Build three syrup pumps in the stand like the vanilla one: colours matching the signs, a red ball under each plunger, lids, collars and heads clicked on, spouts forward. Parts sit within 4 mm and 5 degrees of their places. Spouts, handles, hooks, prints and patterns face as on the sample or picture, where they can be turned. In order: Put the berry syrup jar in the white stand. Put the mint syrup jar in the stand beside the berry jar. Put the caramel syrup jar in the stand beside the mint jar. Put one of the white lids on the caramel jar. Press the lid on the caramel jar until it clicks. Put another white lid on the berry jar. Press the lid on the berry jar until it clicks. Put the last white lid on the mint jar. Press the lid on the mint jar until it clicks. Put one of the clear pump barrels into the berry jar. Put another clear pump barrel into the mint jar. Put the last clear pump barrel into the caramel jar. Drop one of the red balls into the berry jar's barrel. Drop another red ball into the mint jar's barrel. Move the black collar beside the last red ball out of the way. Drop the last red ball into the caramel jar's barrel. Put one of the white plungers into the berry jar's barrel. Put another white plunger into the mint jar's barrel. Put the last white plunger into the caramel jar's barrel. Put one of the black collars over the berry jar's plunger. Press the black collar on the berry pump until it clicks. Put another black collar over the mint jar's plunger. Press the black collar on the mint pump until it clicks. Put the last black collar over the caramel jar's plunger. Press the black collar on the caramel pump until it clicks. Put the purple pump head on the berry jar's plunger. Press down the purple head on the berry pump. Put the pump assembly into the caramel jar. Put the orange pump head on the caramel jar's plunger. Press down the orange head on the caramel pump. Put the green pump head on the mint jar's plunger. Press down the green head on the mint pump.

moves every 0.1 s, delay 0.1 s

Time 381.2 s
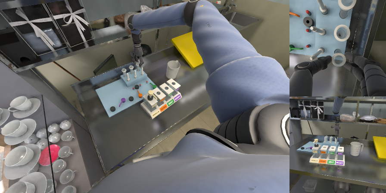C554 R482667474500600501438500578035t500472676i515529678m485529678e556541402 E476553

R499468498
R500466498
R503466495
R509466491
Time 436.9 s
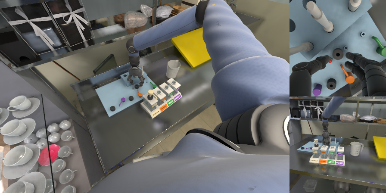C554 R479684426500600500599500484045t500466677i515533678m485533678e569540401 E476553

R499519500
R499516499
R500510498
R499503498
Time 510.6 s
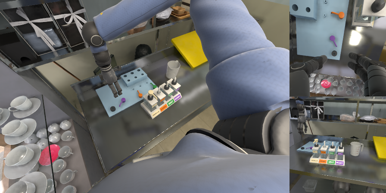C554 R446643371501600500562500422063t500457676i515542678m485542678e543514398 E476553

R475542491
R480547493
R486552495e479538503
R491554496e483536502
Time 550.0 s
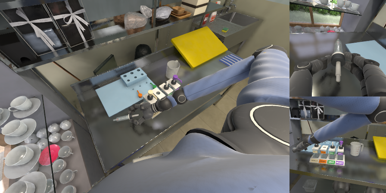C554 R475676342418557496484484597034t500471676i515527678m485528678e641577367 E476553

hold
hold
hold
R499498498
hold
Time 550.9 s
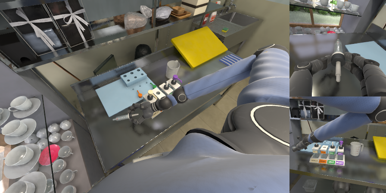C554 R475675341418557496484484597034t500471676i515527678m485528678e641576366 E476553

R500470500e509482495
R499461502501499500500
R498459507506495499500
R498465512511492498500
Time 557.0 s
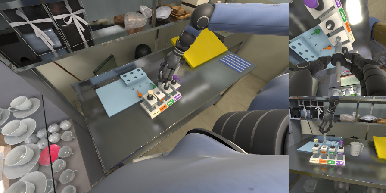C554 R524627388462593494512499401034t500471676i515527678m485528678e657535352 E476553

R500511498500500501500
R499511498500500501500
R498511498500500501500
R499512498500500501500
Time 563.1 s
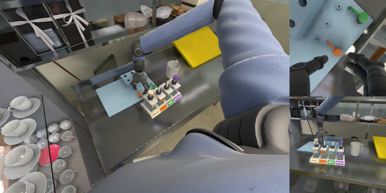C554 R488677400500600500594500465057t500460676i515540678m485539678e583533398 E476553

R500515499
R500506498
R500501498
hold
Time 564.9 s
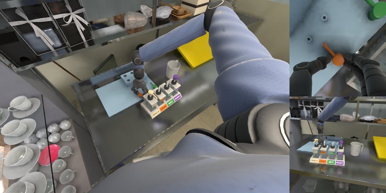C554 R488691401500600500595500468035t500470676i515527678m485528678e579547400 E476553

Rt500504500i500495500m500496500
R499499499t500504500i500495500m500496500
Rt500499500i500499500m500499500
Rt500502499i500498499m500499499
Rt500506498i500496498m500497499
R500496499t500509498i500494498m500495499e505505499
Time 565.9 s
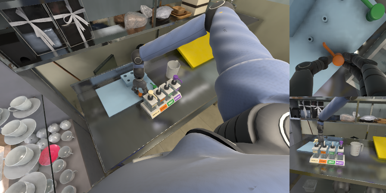C554 R488689401500600500595500468027t500474676i515523678m485524678e581546399 E476553

R502449497
R505451497500502500500e513472494
R505458497499504500500
R505469497499510499500
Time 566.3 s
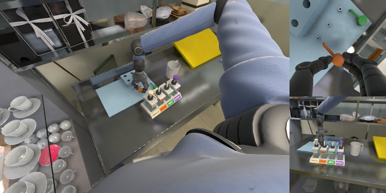C554 R489671400499600501594501467027t500474676i515523678m485524678e586536397 E476553

R504479497499516499500
R503485497500519499500
R502486497500520500500
R502486497500520500500
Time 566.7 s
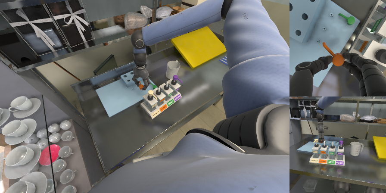C554 R491661400500600500586500449027t500474676i515523678m485524678e590532396 E476553

R504487497500520500500e507498497
R504488497500519500500e506497497
R504488496500519500500e506498497
R504488496500519500500e507500497
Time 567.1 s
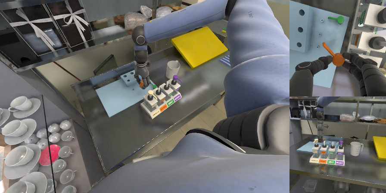C554 R492656399500600500568500426027t500474676i515523678m485524678e593530395 E476553

R504488497500520500500e507500497
R504488497500520500500e508500497
R505488497500520500500e510497496
R505488496500519500500e507494496
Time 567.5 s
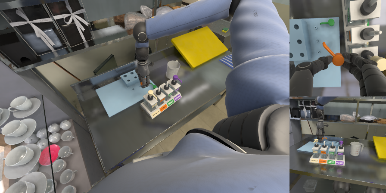C554 R494652398500600500544501410027t500474676i515523678m485524678e596529394 E476553

R505489496499519500500e505483495
R505489495499519500500e505484495
R506489496500520500500e508492495
R507489496500520499500
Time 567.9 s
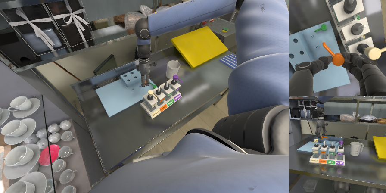C554 R497647397500600500518500402027t500474676i515523678m485524678e598523392 E476553

R507490496500519499500
R507490495500519500500
R507491495500520500500
R508491495500520500500
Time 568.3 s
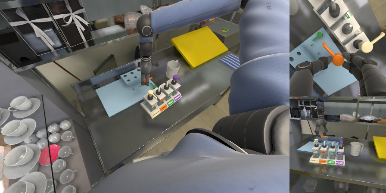C554 R500643396500600500489500401027t500474676i515523678m485524678e602522390 E476553

R507491495500519500500e509490494
R508491495500519500500e507482493
R508491495500520500500e508487493
R508492494500520500500e512497494
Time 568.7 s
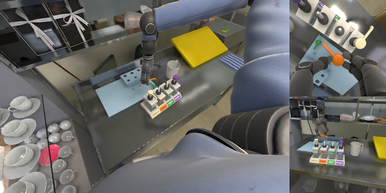C554 R503641395500600500465500406027t500474676i515523678m485524678e605518388 E476553

R509493494500519500500e513502494
R509492495500519500500e514501494
R509493495499520500500
R509493495499520500500
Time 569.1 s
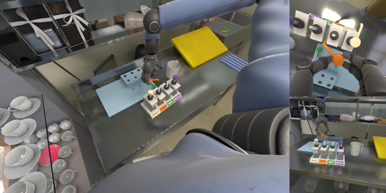C554 R507638393500600501437500422027t500474676i515523678m485524678e609517385 E476553

R509494494500519499500
R509494494500519499500
R509494494500520500500
R510494494500520500500e516501492
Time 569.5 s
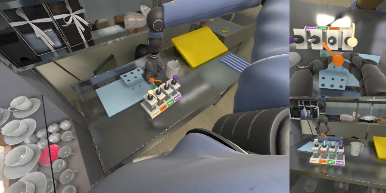C554 R511636392500600500418500443027t500474676i515523678m485524678e613518384 E476553

R510494494500519500500
R510494494500519500500e512497492
R509495494500520500500e510489491
R509496494500520500500e510490491
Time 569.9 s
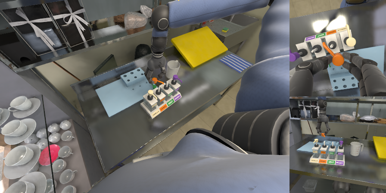C554 R516634390500600500405500469027t500474676i515523678m485524678e618517381 E476553

R510496495500519499500e512499493
R512498494500519500500e516506492
R513503493500519500500e517508492
R512511494500514500500
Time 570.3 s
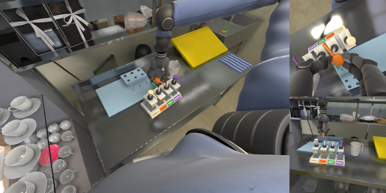C554 R520633388500600500400500497027t500474676i515523678m485524678e623515378 E476553

R508518495500508500500
R503517497
R500513498
R499506498
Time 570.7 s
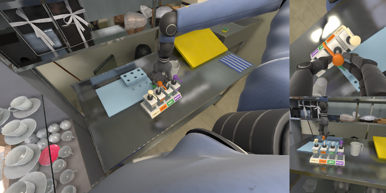C554 R524639387500600500401500511027t500474676i515523678m485524678e625519377 E476553

hold
hold
hold
hold
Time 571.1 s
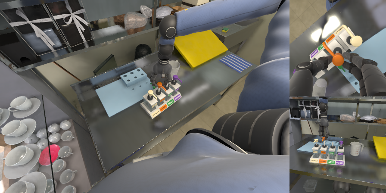C554 R524641386500600500401500511027t500474676i515523678m485524678e626520377 E476553

hold
R499499499
hold
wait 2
R500501498500501500500t500511497i500491498m500492498
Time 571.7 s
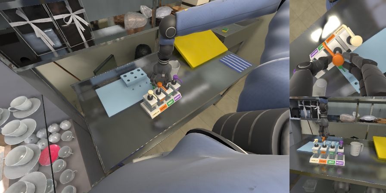C554 R524641387500600500401500511027t500474676i515523678m485524678e625520377 E476553

R500505498t500513495i500490497m500491497
R500508498500501500500i500489497m500490497
R500509499t500513495
R499508499t500513496
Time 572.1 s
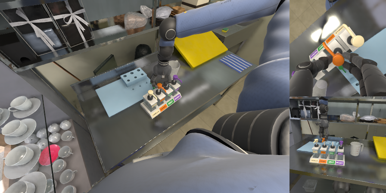C554 R524644386500600500401500512026t500475676i515523678m485524678e625522378 E476553

R499507498e498504501
R499506498e500501500
R499505498e500504500
hold
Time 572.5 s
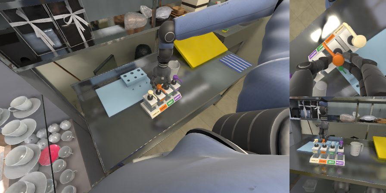C554 R524647387500600500401500512026t500475676i515523678m485524678e624522378 E476553

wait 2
Rt500506498i500494498m500495498
R500499498t500499500i500499500m500499500
Rt500498500i500502500m500502500
R500498498t500498500i500503500m500503500
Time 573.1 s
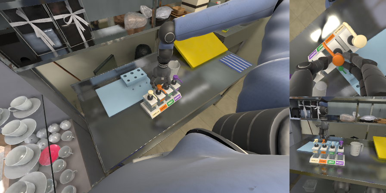C554 R524647387500600500401500512028t500473676i515523678m485524678e624523379 E476553

R500494498t500497500i500504500m500504500
R499489498t500497500i500504500m500504500
R498483499i500505500
R497479499m500502500
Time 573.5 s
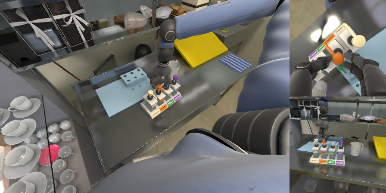C554 R524645386500600500401500512036t500470676i515527678m485528678e625522378 E476553

R497481500t500499500
R498487499
R499494499m500501500
R499497499
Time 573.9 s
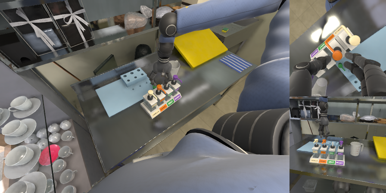C554 R523639387500600500401499512039t500469676i515530678m485530678e626520377 E476553

hold
hold
R499499498t500503500i500495499m500496500
R499500498t500504500i500494499
Ri500495500m500496501
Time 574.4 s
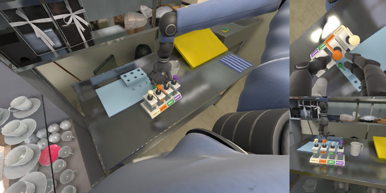C554 R523639387500600500401500512036t500470676i515528678m485529678e625519377 E476553

R500500499t500504500i500496500m500496500
R500500499t500504500i500496500m500495500
R500501498i500495500m500494500
Rt500504500i500496500m500495500
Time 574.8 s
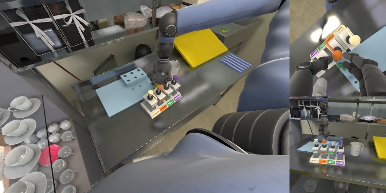C554 R524639387500600500401500512026t500475676i515523678m485524678e625520377 E476553

R499500498t500504500i500496500m500495500
R499500499i500495500m500495500e500499499
R499500499t500504501m500495500
R499500499t500504501i500495500m500495500
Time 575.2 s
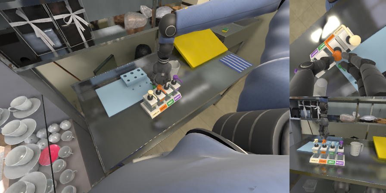C554 R523640387500600500401500512016t500479676i515518678m485518678e625519377 E476553

Rt500504500i500495500m500495500
R500500498t500505500i500495500m500495500
R500500498t500505500i500495500m500495500
R499500498t500505500i500495500m500495500
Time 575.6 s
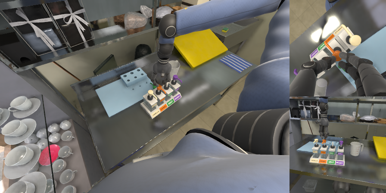C554 R524641387500600500401500512005t500485677i515512678m485512678e625519377 E476553

R499500499t500505500i500495500m500495500
R499500499t500501500i500499500m500499500
R499501499t500506497i500495498m500495498
R499502498t500514493i500489495m500489495
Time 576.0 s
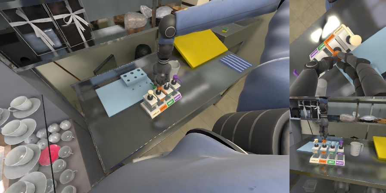C554 R523641387500600500401500512000t500489677i515508678m485508678e625520377 E476553

R500503498t500521489i500483492m500483492
R500506498t500518491i500486493
R499508498t500511495i500492496m500491496
R499509498t500505498i500497498m500496498
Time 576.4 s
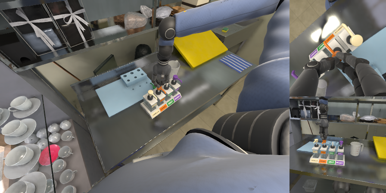C554 R523643387500600500401500512000t500495674i515504676m485503676e625521378 E476553

R500512498t500512494i500491496m500491496
R500514499t500518490i500486493m500485493
R500515499
Ri500486494
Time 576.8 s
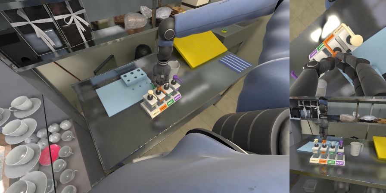C554 R523644388500600501401500512000t500495673i515504675m485504676e624522379 E476553

Rt500517491m500486494
Rt500516492
hold
R500513497i500488495m500487495
R500507497t500504498i500499499m500498499
R500500498t500481503i500520503m500520503
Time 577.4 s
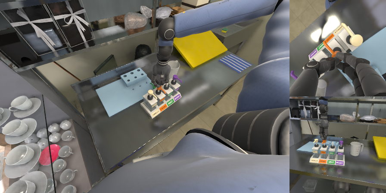C554 R523644388500600500401500512000t500496673i515503675m485503675e624522379 E476553

R500489500t500467504i500528503m500533503e503496496
R500481503t500470504m500529503e505490494
R498483510t500476502i500524501m500524501
R498495519500499500500t500490500i500513500m500511500
